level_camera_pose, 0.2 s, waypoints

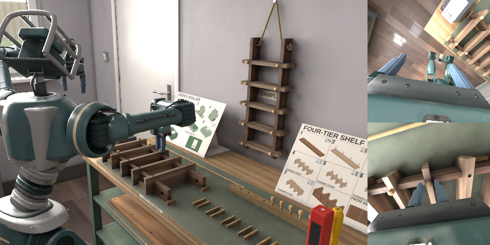R -106 543 1421, 1 100 0, 62 0 -79, 28. L -525 287 1535, 0 100 0, 88 0 -48, 110. Base. Camera 643, 0 28 96, 100 0 0
R474636605501600500562500421028 L369572634500600500588500452110 B500500500

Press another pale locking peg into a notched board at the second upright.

R474631604
